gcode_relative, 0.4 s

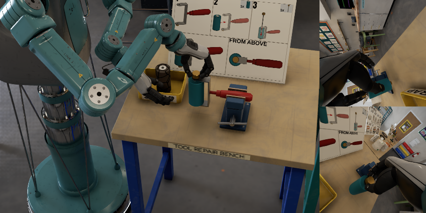R 510 -157 169, 1 0 -100, 100 3 1, 23, tips 15 27 124, 24 65 125, 6 64 124. L 406 -191 119, 72 24 -65, -31 95 0, 66, tips 15 -6 124, 21 -87 126, 4 -88 126. Base. Camera 494 -1429 1245, -6 72 -69, 100 4 -5

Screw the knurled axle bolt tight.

T1 G91 G1 X-0.4 Y0.0 Z2.4 A-0.5 B0.0 C46.9 S33.3
T1 M100 (thumb) 0.4 -5.7 -0.8
T1 M100 (index) -0.1 4.7 0.0
T1 M100 (middle) 0.0 6.2 0.0
T2 G91 G1 X0.0 Y0.0 Z0.0 A0.0 B0.0 C0.0 S66.4
